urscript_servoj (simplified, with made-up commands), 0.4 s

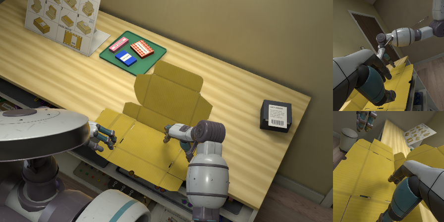R joints 36 19 -20 103 55 -87 -44, 623 -70 870, 3 3 -100, 27 96 4, 113, tips 22 -10 153, 30 121 156, 5 126 154. L joints 1 52 -10 123 105 -39 -63, 460 166 912, 22 -53 -82, -36 74 -57, 33, tips 22 -32 153, 30 -85 154, 6 -86 154. Torso joints 532. Base. Camera -182 -436 2206, 55 29 -78, 50 -87 3
right: servoj([0.6216, 0.3376, -0.3512, 1.8054, 0.9555, -1.5107, -0.7598])
right: rq_move(13)
right: set_thumb([0.022, -0.010, 0.153])
right: set_index([0.030, 0.121, 0.156])
right: set_middle([0.005, 0.126, 0.154])
left: servoj([0.0233, 0.9064, -0.1759, 2.1428, 1.8270, -0.6795, -1.1000])
left: rq_move(184)
left: set_thumb([0.022, -0.032, 0.153])
left: set_index([0.030, -0.085, 0.154])
left: set_middle([0.006, -0.086, 0.154])
set_torso([0.532])
set_base([0.000, 0.000, 0.0000])

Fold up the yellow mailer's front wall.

right: servoj([0.7117, 0.2883, -0.4436, 1.6472, 1.0566, -1.5582, -0.9769])
right: set_thumb([0.022, -0.009, 0.153])
right: set_index([0.030, 0.126, 0.154])
right: set_middle([0.006, 0.127, 0.155])
left: servoj([-0.1252, 0.6429, -0.1466, 2.0787, 1.9542, -0.7076, -1.5026])
left: rq_move(177)
left: set_thumb([0.022, -0.029, 0.154])
left: set_index([0.029, -0.086, 0.154])
